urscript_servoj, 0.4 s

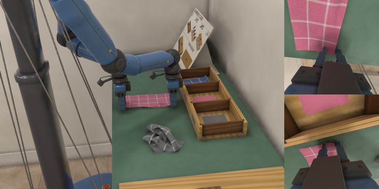R joints -37 22 59 0 -81 40, 463 74 20, 0 0 -100, -6 -100 0, 34. L joints -42 -25 110 0 -85 38, 228 86 19, 1 0 -100, -5 -100 0, 36. Torso joints 785. Base. Camera 277 -1322 825, 3 88 -47, 100 -7 -7
servoj([-0.6464, 0.3873, 1.0339, -0.0017, -1.4194, 0.7040]) # right
rq_move(164) # right
servoj([-0.7248, -0.4320, 1.9265, -0.0041, -1.4900, 0.6706]) # left
rq_move(157) # left
set_torso([0.785])
set_base([0.000, 0.000, 0.0000])

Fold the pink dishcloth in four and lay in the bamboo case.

servoj([-0.6458, 0.3769, 1.0686, 0.0020, -1.4420, 0.6942]) # right
rq_move(157) # right
servoj([-0.7154, -0.4359, 1.9478, -0.0034, -1.5069, 0.6524]) # left
set_base([0.000, 0.000, -0.0002])
